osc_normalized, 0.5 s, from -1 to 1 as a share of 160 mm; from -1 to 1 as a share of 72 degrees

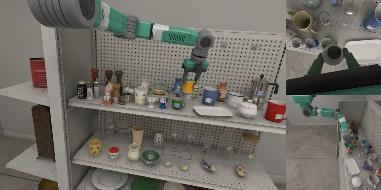R 485 -356 162, 31 14 -94, 39 -92 -1, 54. Base. Camera -419 -268 358, 94 15 -31, 18 -98 6

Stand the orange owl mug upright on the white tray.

[-0.006, -0.498, -0.329, 0.000, 0.000, 0.000, 0.19, 0.000, 0.000, 0.000]
